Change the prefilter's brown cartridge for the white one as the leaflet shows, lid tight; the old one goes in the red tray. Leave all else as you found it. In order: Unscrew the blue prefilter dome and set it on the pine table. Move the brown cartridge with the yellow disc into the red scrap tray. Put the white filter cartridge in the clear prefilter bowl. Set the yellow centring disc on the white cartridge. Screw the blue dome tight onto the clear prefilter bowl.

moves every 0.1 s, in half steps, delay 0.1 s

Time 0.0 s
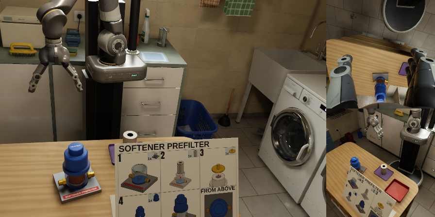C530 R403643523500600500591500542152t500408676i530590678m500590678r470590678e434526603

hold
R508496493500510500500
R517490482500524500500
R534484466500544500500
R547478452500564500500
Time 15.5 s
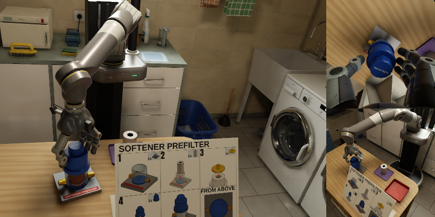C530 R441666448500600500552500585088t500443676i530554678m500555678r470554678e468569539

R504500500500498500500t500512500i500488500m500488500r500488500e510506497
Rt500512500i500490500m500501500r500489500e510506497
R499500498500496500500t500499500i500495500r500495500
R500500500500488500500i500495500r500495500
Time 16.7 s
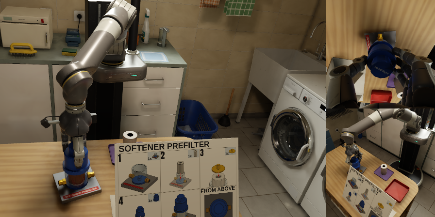C530 R442666448500600500453500588071t500455676i530538678m500549678r470537678e463567540

R502498504500392500500
R502498504500392500500
R502498504502392499500
R499498503502392499500
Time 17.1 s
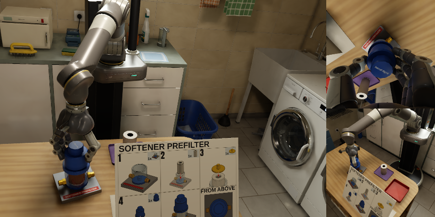C530 R442666448499600500406500534071t500455676i530538678m500549678r470537678e456564541

R499498503500394500500
R499498503500398500500
R499498503500398500500
R499498503500398500500
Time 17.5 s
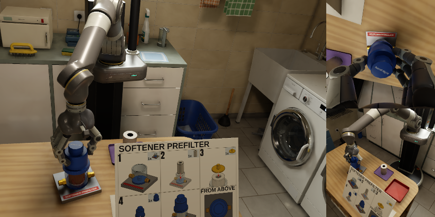C530 R442666449499600500412499452071t500455676i530539678m500549678r470537678e450562541

R498498501502398499500
R498498501502396499500
R498498501500398500500
R498498501500398500500
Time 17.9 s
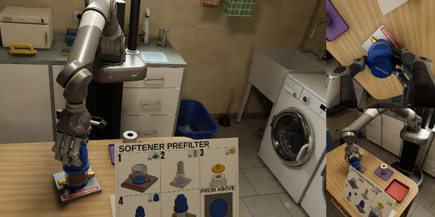C530 R442666449500600500483500401071t500455676i530539678m500549678r470537678e444562542

R500498500502398499500
R500498500502398499500
R500498500500398500500e468504499
R500498500500396500500
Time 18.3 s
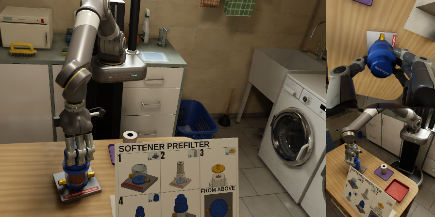C530 R441666449500600500551500414071t500455676i530538678m500549678r470537678e438562542

R500498500500398500500
R502498499501400502500
R502498499501402502500
R502496499500402500500
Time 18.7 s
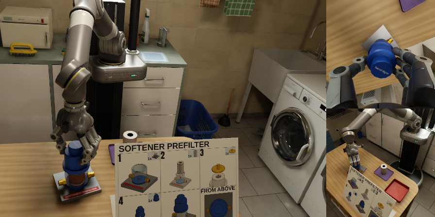C530 R441666448500600500599500486071t500455676i530538678m500549678r470537678e432563542

R502494499500402500500
R502494499501402502500
R503492501501402502500
R503492501500418500500e475508500
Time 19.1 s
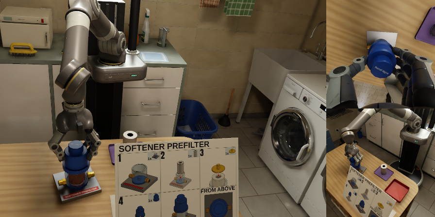C530 R441666448500600500586500551071t500455676i530538678m500549678r470537678e428565541

R503490501500438500500e478508501
R501490502500464500500
R501490502498488501500
hold
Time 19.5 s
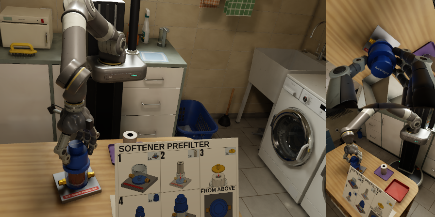C530 R442665448500600500545500589071t500455676i530538678m500549678r470537678e424567541

hold
hold
hold
R500482500
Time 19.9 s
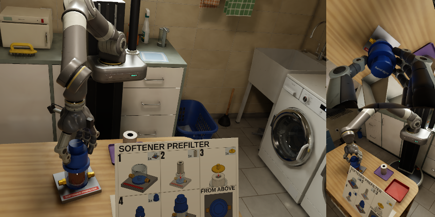C530 R442664448500600500543500590071t500455676i530538678m500549678r470537678e424567541

R500462500502504499500
R500438500500518500500
R499426507500532500500
R495438541500532500500
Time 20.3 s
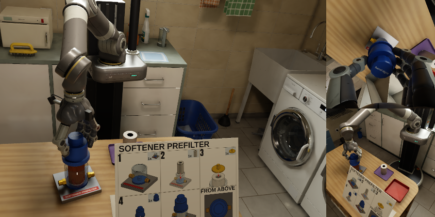C530 R441656448500600500549500587071t500455676i530538678m500549678r470537678e425564543

R486462576500528500500
R482492601500528500500
R480520611502528499500
R482546610502530499500
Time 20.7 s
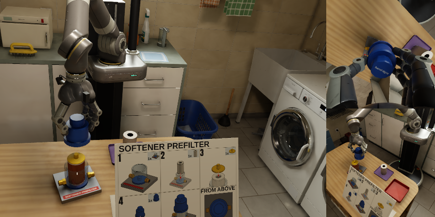C530 R439648463500600499568501573071t500455676i530538678m500549678r470537678e424550556

R484562600502532499500
R487584580502532499500
R490600558502530499500
R494606535502526499500
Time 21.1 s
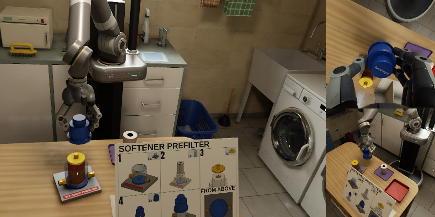C530 R435665486500600499585500552071t500455676i530538678m500549678r470537678e423541568

R497598520502520499500
R499576507500512500500
R501554502
R500532500
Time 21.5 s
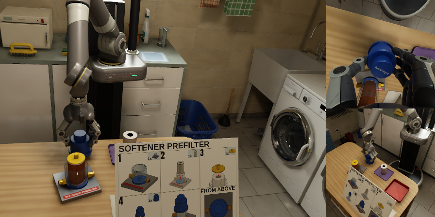C530 R434685490500600500592500540071t500455676i530538678m500549678r470537678e422547561

R500518500
R500508500
hold
hold
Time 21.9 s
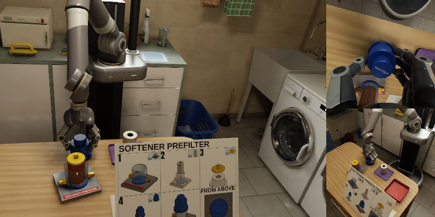C530 R434689490500600500591500540071t500455676i530538678m500549678r470537678e421549558

Rt500512498i500494499m500492499r500494499
Rt500499500i500499500m500499500r500499500
Rt500499500i500501500m500501500r500502500
R500500500500502500500t500498500i500503500m500503500r500503500
R500496500t500497500i500504500m500504500r500504500
R500492500t500493500i500512500m500508500r500513500
R500486500t500487500i500518500m500510500r500518500
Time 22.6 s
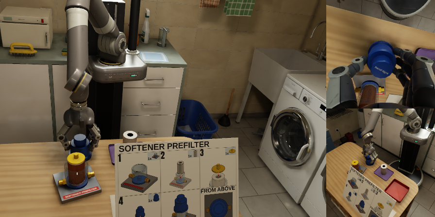C530 R434689490500600500592500540077t500452676i530541678m500551678r470540678e421549558

R500476500501498502500t500491500i500513500m500506500r500514500
R500454500m500501500
R502432495500502500500m500497500
R504426473500514500500e504484520
